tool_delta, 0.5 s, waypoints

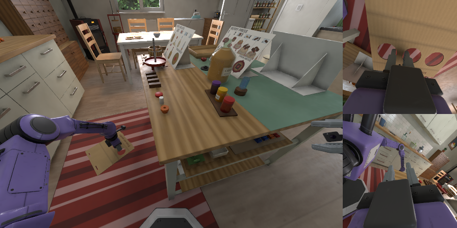R 291 178 126, -100 -1 0, 0 -70 71, 34. L -366 715 412, 0 100 0, -71 0 70, 23. Base. Camera 1173, 0 69 72, 100 0 0

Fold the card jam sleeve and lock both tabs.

R536535500 L500500449500500500495
